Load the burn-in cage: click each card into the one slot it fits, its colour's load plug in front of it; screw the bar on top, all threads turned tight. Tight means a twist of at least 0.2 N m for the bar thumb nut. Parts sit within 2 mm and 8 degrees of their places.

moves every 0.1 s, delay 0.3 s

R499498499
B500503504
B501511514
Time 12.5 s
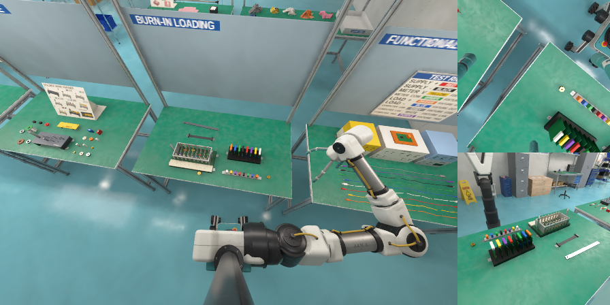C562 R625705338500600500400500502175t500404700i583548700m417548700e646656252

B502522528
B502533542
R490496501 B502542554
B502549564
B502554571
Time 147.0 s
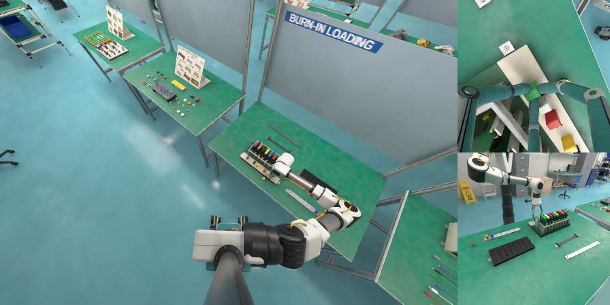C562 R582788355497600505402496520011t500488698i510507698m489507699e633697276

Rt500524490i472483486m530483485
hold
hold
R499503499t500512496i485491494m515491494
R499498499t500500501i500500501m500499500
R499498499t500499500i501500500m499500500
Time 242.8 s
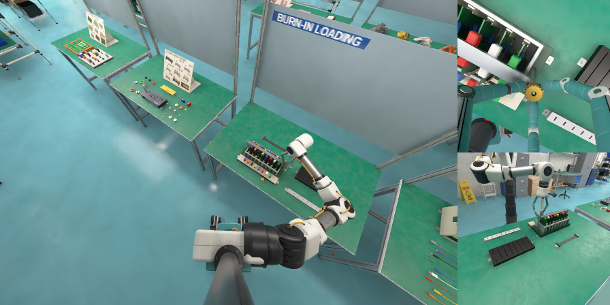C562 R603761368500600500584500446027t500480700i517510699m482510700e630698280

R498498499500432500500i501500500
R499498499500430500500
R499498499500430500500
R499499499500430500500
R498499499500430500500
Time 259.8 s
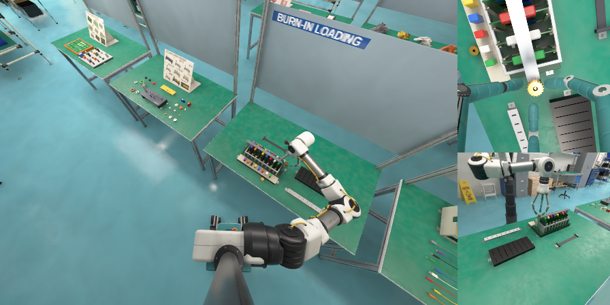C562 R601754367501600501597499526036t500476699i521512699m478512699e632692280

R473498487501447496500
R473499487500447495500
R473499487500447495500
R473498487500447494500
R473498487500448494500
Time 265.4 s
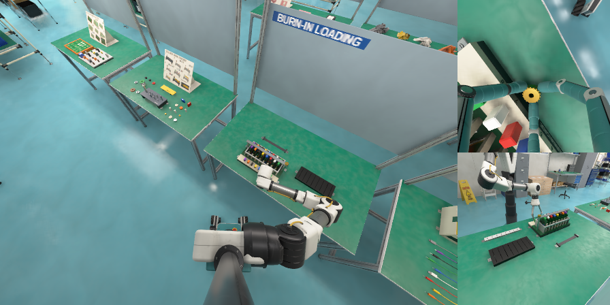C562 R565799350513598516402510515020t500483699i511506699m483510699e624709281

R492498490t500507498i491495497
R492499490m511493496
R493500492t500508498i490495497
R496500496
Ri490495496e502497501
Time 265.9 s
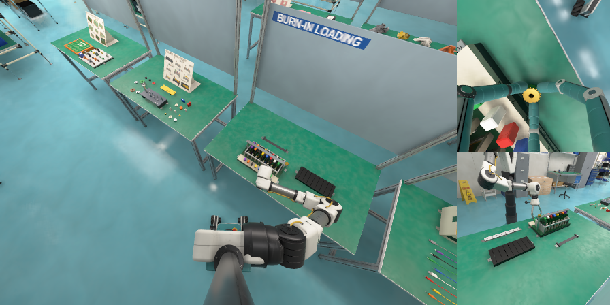C562 R563799348513598516402510516019t500484699i511506699m483510699e623709280

Ri489495496m511492496
Rt500509498m512492496
hold
Rt500507498i492496497m509494497
Rt500502499i497499499m503498499
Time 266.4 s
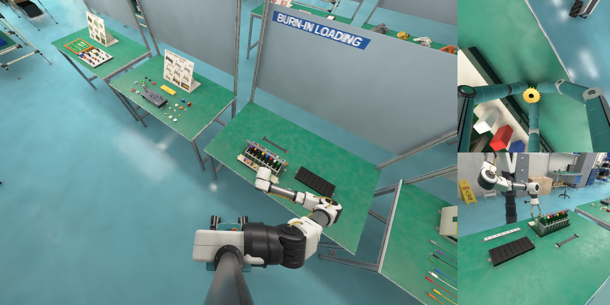C562 R562799346513598516402510515019t500484699i510506699m483510699e623709281

Rt500499500i501500500m499500500
Rt500498500i501500500m499500500
Rt500498500i502501500m499501500
Rt500498500i502501500m498501500
Rt500495500i506504500m495503500
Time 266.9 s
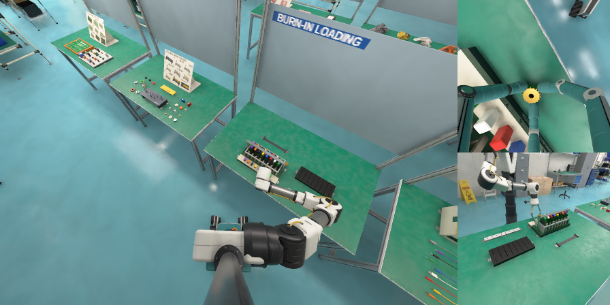C562 R562799346513598516402510515022t500482699i511506699m482511699e623709281

Ri508505500m497502500
Rt500497500m499500500
Rm501499500
hold
hold
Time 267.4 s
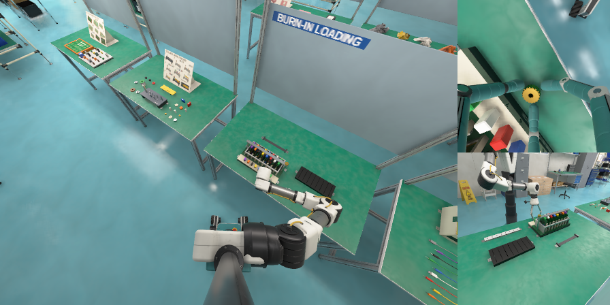C562 R562799347513598516402510515035t500477699i519511699m478513699e623709281

R499499499499500500500
R501499501495500504500
R502499504491500507500
R504499507488500510500
R503499506488500510500
R502498504492500507500
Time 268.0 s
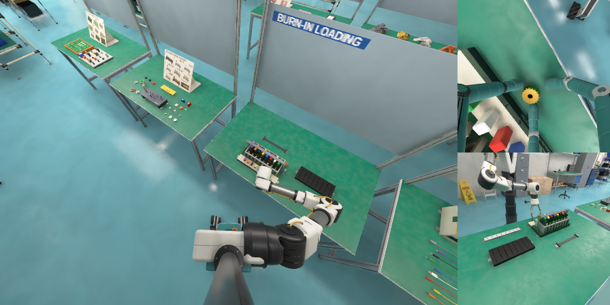C562 R562799347509599511401507515035t500476699i521512699m479512699e624708282

R500498501496500504500
hold
hold
hold
Rt500502500i498499500m502499500
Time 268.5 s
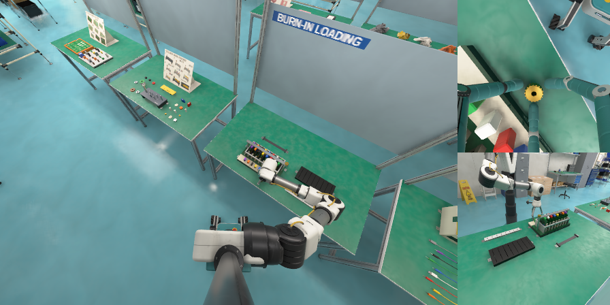C562 R563799348500600500401500515035t500476699i521512699m479512699e624706283

Rt500505500i496498500m504498500
Ri496498500m504498500
Rt500505500i496498500m504498500
Rt500505500i496498500m504498500
Rt500505500i496498500m504498500
Rt500501500i499499500m501499500
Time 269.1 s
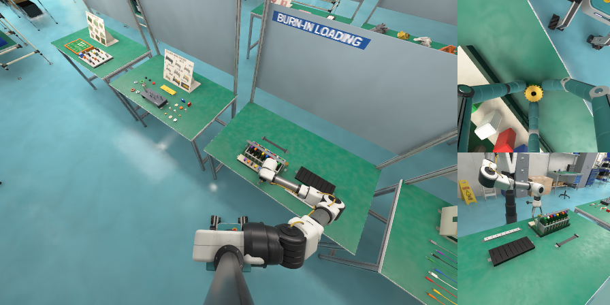C562 R563799348500600500401500515025t500482699i516510699m483510699e624706283

Rt500506498i492495497m509495497
Rt500512495i484490493m516490493
Rt500516494i479487491m521488491
R499497499
R499489499
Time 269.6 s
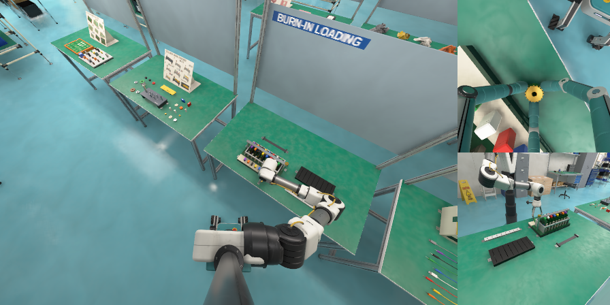C562 R563799348500600500401500515020t500485699i514509699m485509699e624706283

R499477499
R499460499
R499444499
R499431499
R499423499
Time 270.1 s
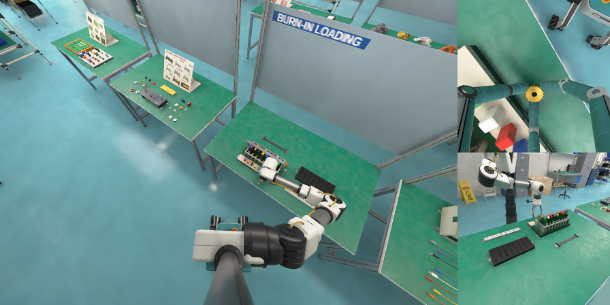C562 R563793348500600500401500515019t500485699i514508699m486509699e626703283

R499419499
R499421500
R496431506499494500500e503473515
R493444514499487500500
R488461529499474499500
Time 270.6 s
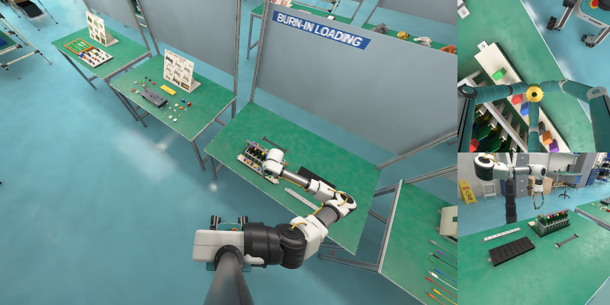C562 R563761348500600501401499515019t500485699i514508699m486509699e630692286

R484476541499463499500
R480488551499454499500
R479495556500450500500
R478498557500448500500
R478498557501447500500
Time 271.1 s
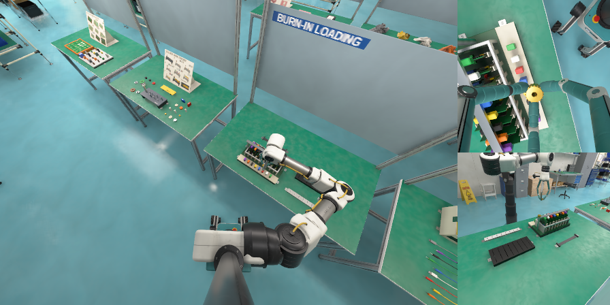C562 R558745361500600499403500475019t500485699i514508699m486509699e623687300

R478498557501447500500
R478498557501447500500
R478499557501448500500
R478498558502448500500
R479499556502448500500
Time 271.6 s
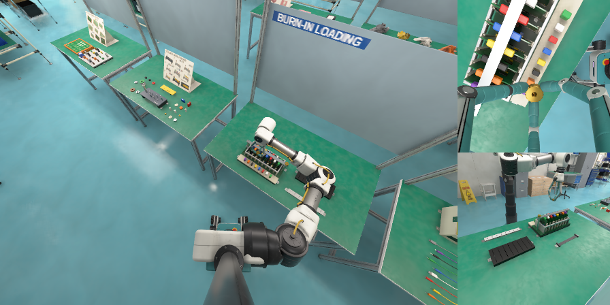C562 R549745385500600498449498414019t500485699i514508699m486509699e607685317

R480498554502450500500
R483501546501457500500
R486504537501466500500
R491510523502478500500
R495514511
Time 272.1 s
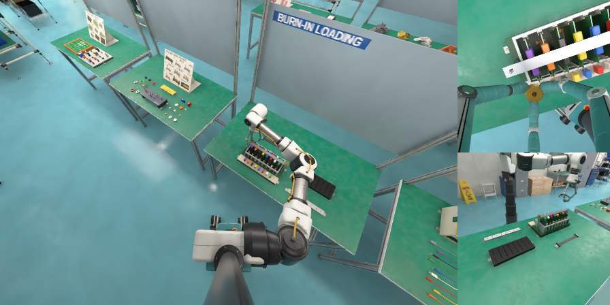C562 R540745409500600498521498402019t500485699i514508699m486509699e586679331

R498511503502496500500
R500506499
hold
hold
hold
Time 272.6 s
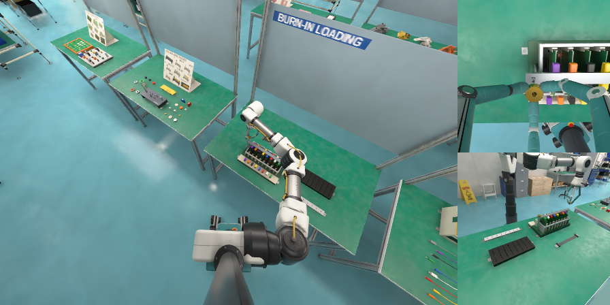C562 R538750416500600499540499408019t500485699i514508699m486509699e580679333

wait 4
R498498498
hold
hold
hold
R499504499
